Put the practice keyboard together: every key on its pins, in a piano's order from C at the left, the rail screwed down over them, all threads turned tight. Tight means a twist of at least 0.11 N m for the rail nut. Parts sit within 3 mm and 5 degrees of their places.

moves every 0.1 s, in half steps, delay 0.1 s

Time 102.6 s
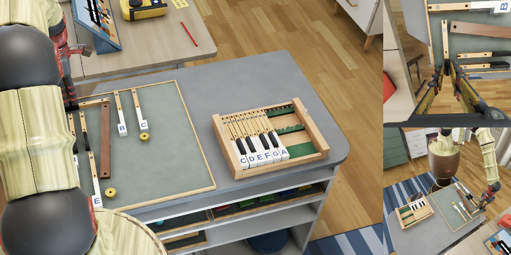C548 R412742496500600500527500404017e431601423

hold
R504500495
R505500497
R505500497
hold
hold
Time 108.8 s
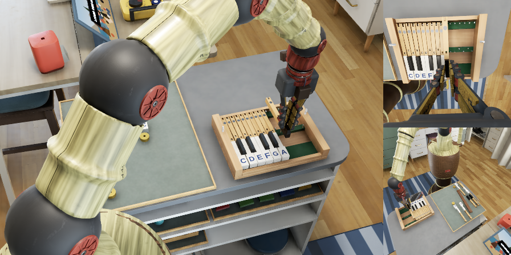C548 R570731461500600500596500528010e518595400

R496506498500500500500
hold
R499500498
hold
hold
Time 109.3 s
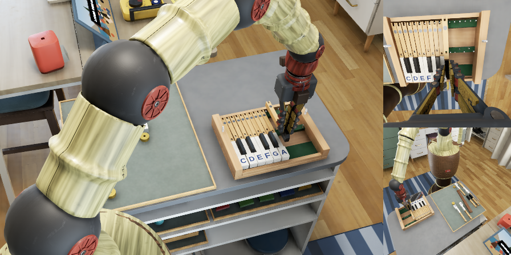C548 R569733460500600500596500528010e518596401

R496500501
hold
R494500499
hold
hold
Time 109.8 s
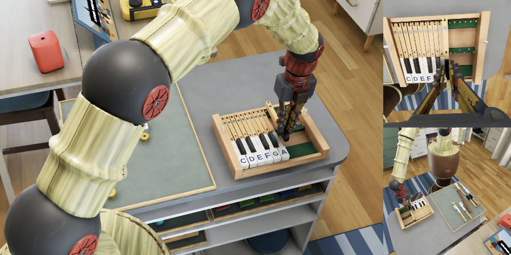C548 R569733461500600500596500528010e518596401

hold
R499504498
R499510498
R500514497500498500500
R500514497
R499512498
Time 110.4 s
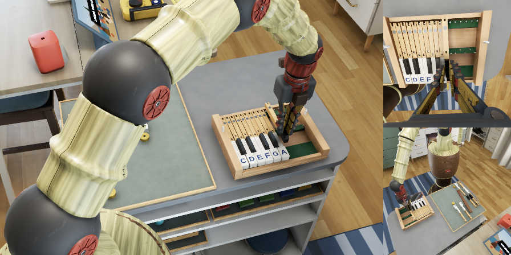C548 R569736461500600499596501529010e518598401

R498510497
R496508498
R496508498
R497510500
R499514498
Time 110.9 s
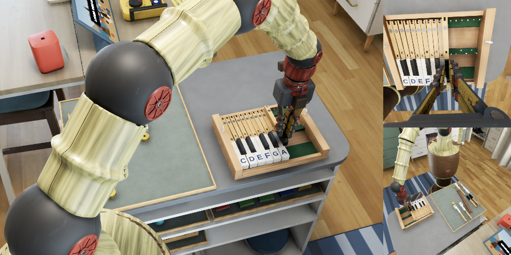C548 R569738461500600500596500529010e519599402

R498516497
R498516497499500498510
R498510497500500497505
R497502500502500499500
hold
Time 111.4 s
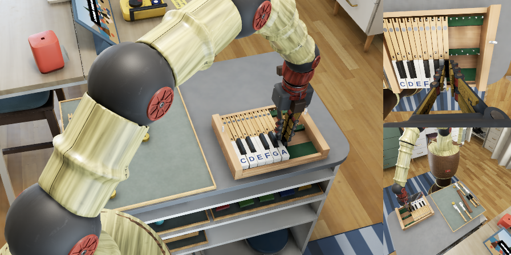C548 R569741461501600500596500528013e519601403

R499500498
hold
hold
hold
hold
R499480498
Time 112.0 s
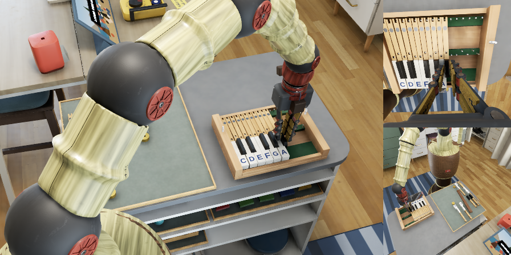C548 R569741461500600500596500528015e519601403

R493460500500500500505
R464444508
R430446516
R400464529
R382488535498502501500
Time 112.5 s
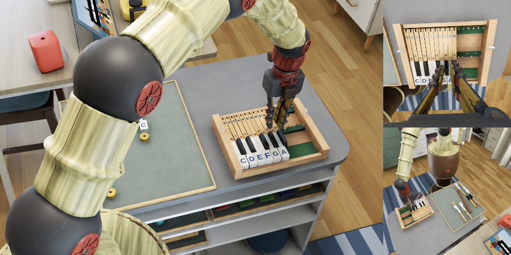C548 R556729465501600500596499528016e510590402

R373500536
R373502536
R375500535
R375500535
R375500535
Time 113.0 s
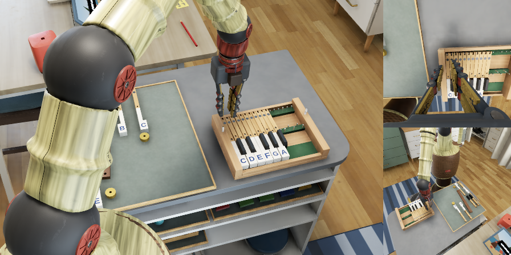C548 R522729475501600500596499528020e492585409

R373502536
R373500536501502502500
R373500536
R375500535
R375500535
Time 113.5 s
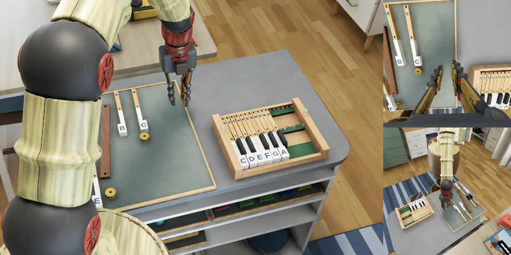C548 R485730486501600500596499527020e473585414

R375502535
R376502537
R379504537
R385508535501502502497
R413530525
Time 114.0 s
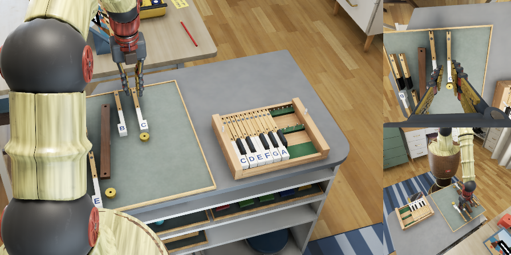C548 R455730496501600500596499526020e455589420

R446552514
R479558505
R498548501
R503528498
hold
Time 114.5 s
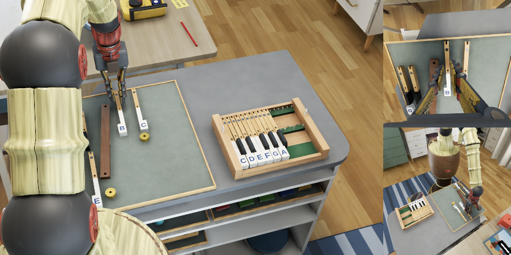C548 R448742498500600500597500526017e451598424

hold
hold
hold
hold
R503502498
R506502498
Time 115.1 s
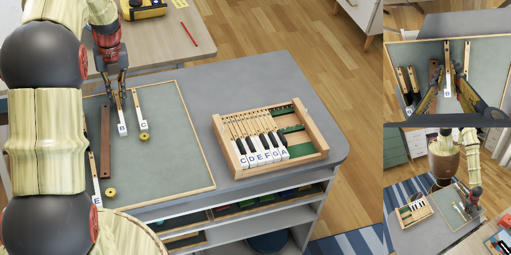C548 R448742498500600500597500526017e451598424

hold
R503500498
hold
hold
R502512499
R502522499
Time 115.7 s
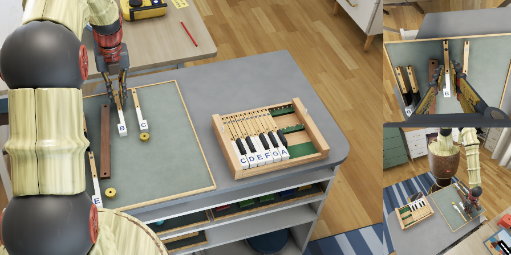C548 R448743498500600500597500526017e451599424

R500528497
R502526499
R502518499
R502508499500500500483
hold
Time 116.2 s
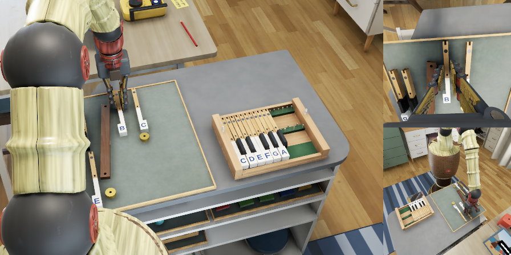C548 R448748498500600500597500526017e451603426

hold
hold
hold
hold
hold
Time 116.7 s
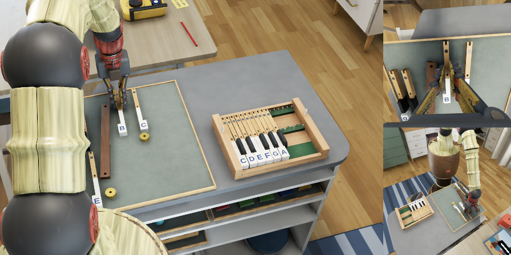C548 R448748498500600500597500526012e451603426

hold
R503498498
R503482498
R500462497
R502432499
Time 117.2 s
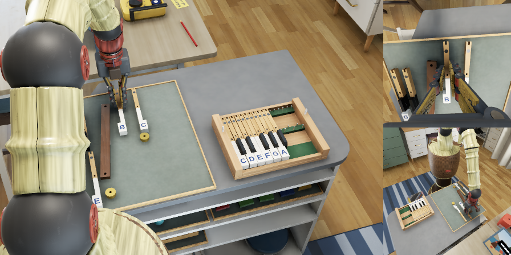C548 R448744498500600500597500526012e451600425

R511412495
R545416490
R580438482
R609468477
R619490477
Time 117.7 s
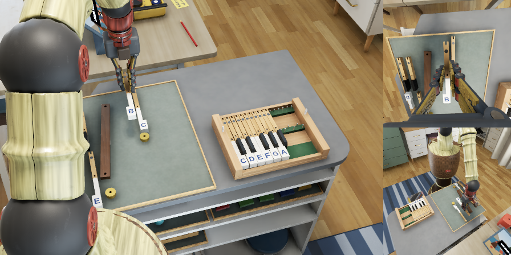C548 R463726495500600500597500526012e460586418

R622502475500498500500
R622500475
R622498475
R620500476
R620502476
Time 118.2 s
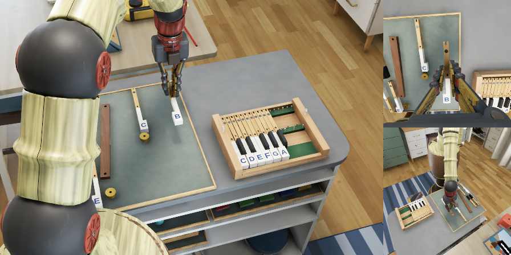C548 R499726488499600500596501527012e477585414

R619502474
R619500474
R619500474
R620500476
R619500474
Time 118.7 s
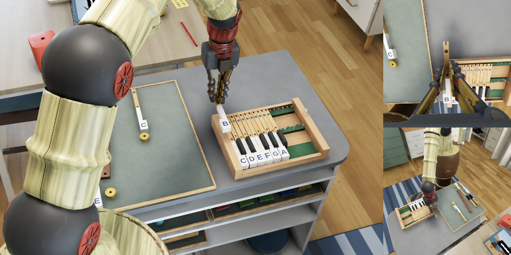C548 R529726482499600500596501527012e495589411

R619500477500498497500
R617500475
R616500476
R609504477
R585520481
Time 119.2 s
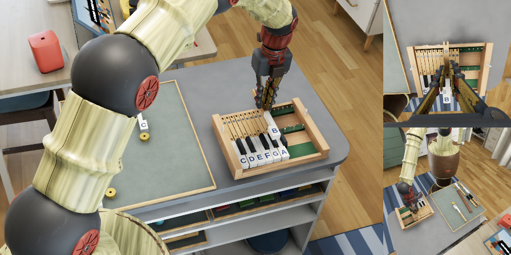C548 R563727475499600500596501527012e512596407

R557536487
R526544491
R508540497
R499522498
R496508498
